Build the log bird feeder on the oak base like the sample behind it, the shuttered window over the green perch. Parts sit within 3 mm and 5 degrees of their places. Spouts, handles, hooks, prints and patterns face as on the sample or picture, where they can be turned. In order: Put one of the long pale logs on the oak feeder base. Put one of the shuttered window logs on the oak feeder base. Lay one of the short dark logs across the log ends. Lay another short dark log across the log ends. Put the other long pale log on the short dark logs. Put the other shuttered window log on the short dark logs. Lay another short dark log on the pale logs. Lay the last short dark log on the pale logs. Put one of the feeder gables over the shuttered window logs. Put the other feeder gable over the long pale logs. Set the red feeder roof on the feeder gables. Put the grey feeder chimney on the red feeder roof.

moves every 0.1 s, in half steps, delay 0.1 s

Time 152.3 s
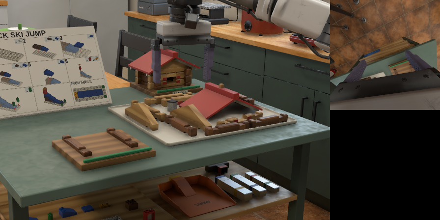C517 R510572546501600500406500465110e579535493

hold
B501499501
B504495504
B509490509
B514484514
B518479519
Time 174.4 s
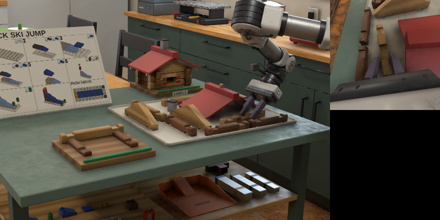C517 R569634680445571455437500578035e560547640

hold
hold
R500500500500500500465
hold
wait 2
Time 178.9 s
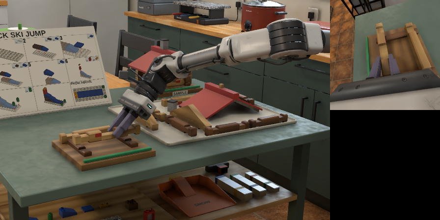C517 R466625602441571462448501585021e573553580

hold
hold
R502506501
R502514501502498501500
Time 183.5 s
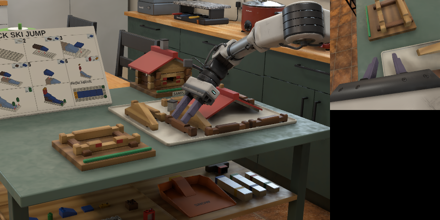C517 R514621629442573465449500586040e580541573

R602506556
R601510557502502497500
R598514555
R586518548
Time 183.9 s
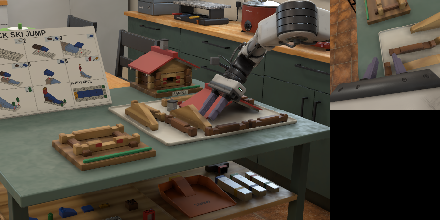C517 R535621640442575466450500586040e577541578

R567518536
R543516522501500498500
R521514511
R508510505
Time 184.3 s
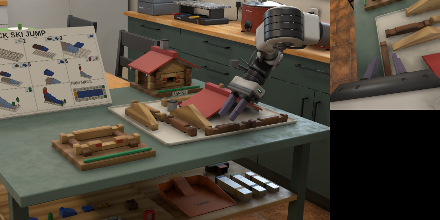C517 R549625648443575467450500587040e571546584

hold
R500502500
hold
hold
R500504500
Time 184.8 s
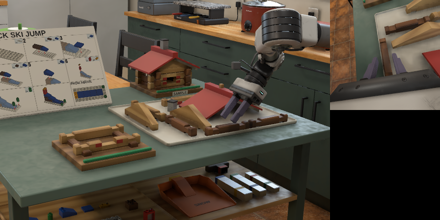C517 R550626648443575467450500587040e571547585

R500510500
R500518500
R500522500
R500524500e494508506
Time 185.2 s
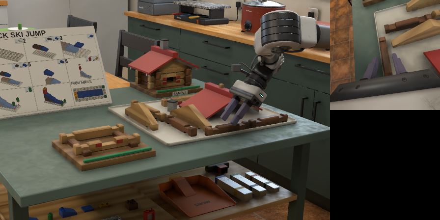C517 R550628648443575467450500587040e570548585

R500524500e494508506
R500520500
R500514500
R500508500
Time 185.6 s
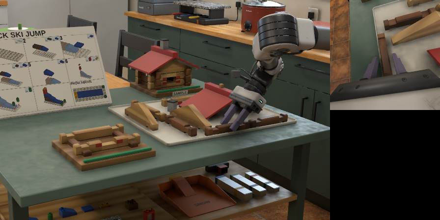C517 R550633648443575467450500587040e569550587

hold
R500500500
R500498500500500500460
hold
R500500500
hold
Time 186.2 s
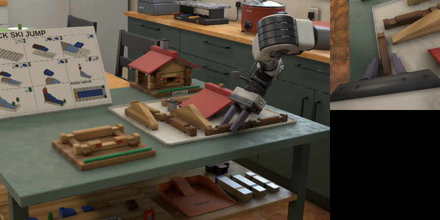C517 R550633648443575467450500587038e569551587

hold
hold
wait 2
R500498500
R500492500
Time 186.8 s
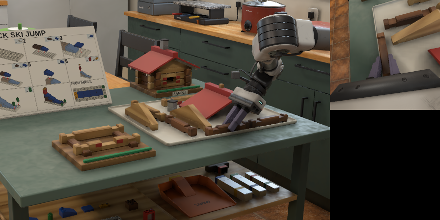C517 R550633648443575467450500587021e569551587

R498478499
R497464498
R489448495500506500500
R478440493498512499500
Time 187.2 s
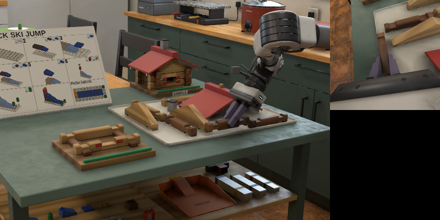C517 R549628648443576468450500587021e570548586

R459440486498522499500
R442450482500530500500
R430466477502538501500
R425480476502540501500e563508424
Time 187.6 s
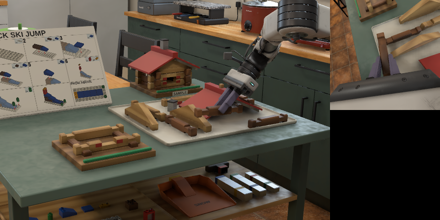C517 R540617645439576477466501594021e578538577

R422490474499542502500e559522429
R423498475499542502500e553516443
R423500475500542500500e547498459
R425500476500540500500e539494468
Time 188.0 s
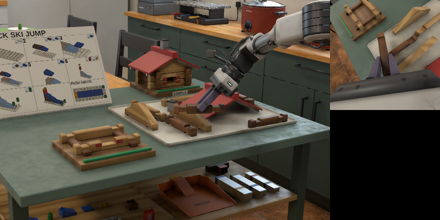C517 R525616640435576496494501600021e590540564

R426500474500540500500e531494477
R428500475500542500500e524490485
R428500475502542501500e515494491
R428500475502542501500e507510493
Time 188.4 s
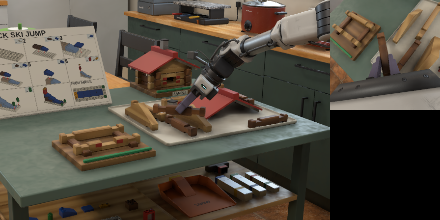C517 R508616634437576517526500597021e597538559

R428500475500542500500e497512498
R429498474500540500500
R429496474499540502500
R431498475499540502500
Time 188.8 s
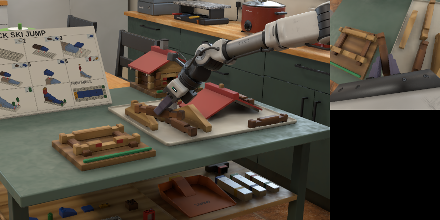C517 R494616629444576534552500586021e595541559

R431500475499540502500
R432502476500540500500
R433502474500542500500
R438502475500540500500
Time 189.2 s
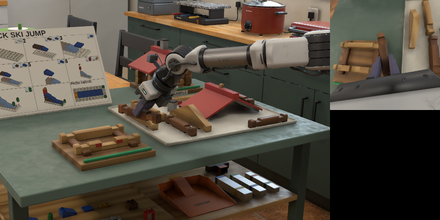C517 R481616625455576547571499570021e590555560

R447506478499532502500
R460510484499524502500
R476516489499514502500
R489518495
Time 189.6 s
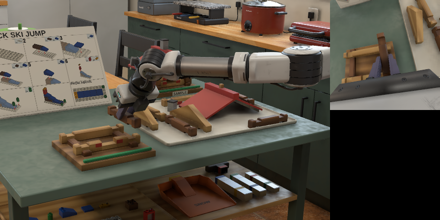C517 R472617621465576556584499554021e581567569

R497516498
R499512497
R501508498
R500506500
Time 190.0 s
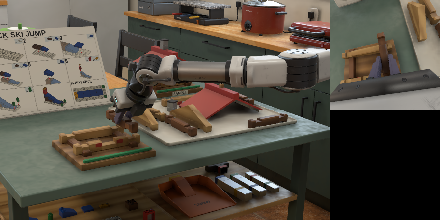C517 R471620620466576556585500553021e579569571

R500502500
hold
hold
R499504502500502500500
R500510504
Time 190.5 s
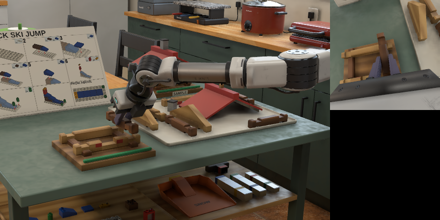C517 R471621620466576556585500553021e579569571

R500516504
R502516501
R500514500
R500512500
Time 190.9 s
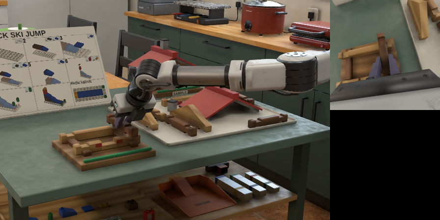C517 R471624621466576556585500552021e579571571

R500512500
R500510500
R500510500
R500508500
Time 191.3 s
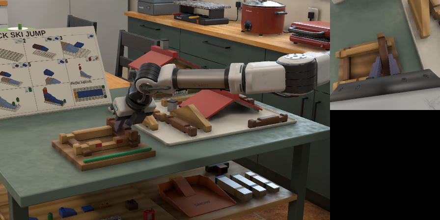C517 R471626621466576556585500552021e579572571

R500506500
R500504500
hold
R500502500
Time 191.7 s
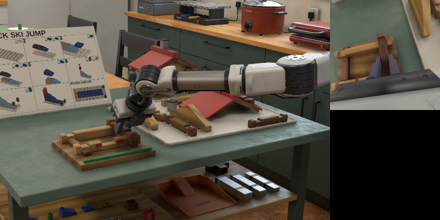C517 R471627621466575556585500552021e579573572

hold
hold
R500502500500500500519
hold
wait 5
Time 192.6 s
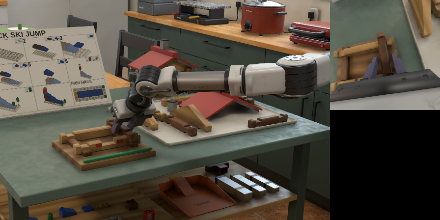C517 R471627621466576556585500552040e579573572

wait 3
R500492500
R500482500
R500466500
R500454500
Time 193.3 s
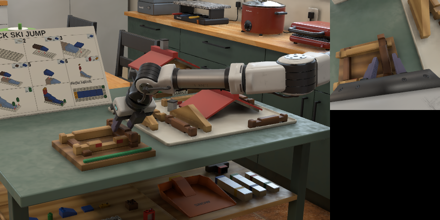C517 R471625621466576556585500552040e579572571

R500458500
R500472500
hold
R500496500
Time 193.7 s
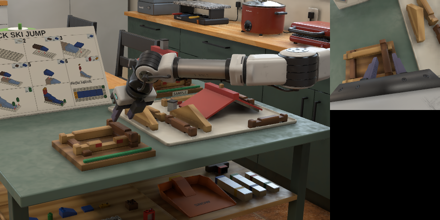C517 R471618621466576556585500552040e579568571

hold
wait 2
B500502500
B499507500
B498515500
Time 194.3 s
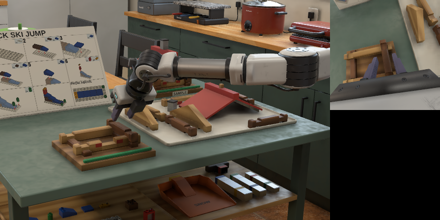C517 R471618621466576556585500552040e579568571

B497523500
B497531501
B496536501
B495539501
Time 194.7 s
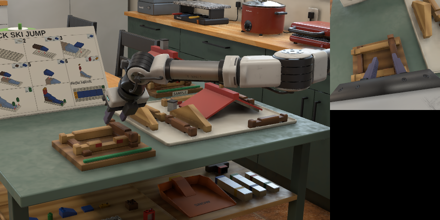C517 R465618612466576556585500552040e574568564

B495541500
B495541500
B496540500
B496536501
